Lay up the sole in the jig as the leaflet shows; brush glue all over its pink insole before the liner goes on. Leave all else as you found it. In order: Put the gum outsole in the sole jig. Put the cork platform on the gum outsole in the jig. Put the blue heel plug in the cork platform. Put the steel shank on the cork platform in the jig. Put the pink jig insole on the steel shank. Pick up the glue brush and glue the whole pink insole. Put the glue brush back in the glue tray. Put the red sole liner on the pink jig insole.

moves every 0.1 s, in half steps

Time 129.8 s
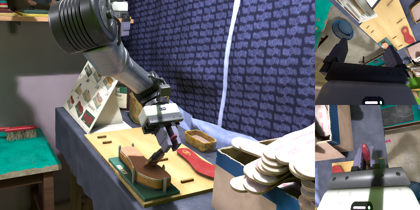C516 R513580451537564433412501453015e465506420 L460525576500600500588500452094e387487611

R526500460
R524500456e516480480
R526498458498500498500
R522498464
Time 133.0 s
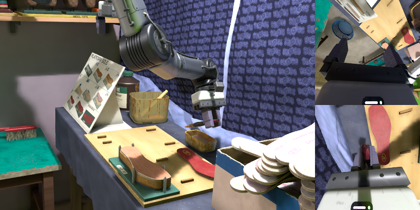C516 R549588518519588457409500458015e493523473 L460525576500600500588500452094e387487611

R531540588512502504500
R520560556508500504500
R508572526504500502500
R500570504
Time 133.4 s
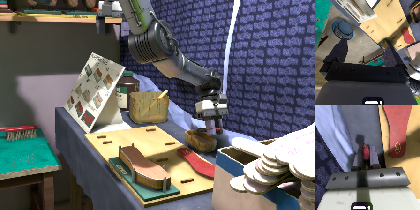C516 R552601528517590461409499459015e496521491 L460525576500600500588500452094e387487611

R498558500
R500538498
R500522498
R500510498
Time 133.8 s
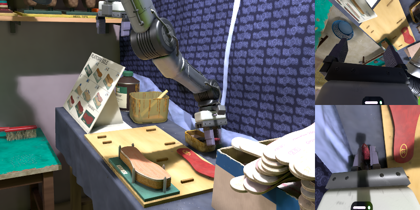C516 R552608528517591461409500459015e498520498 L460525576500600500588500452094e387487611

hold
hold
hold
R500500500500500500521
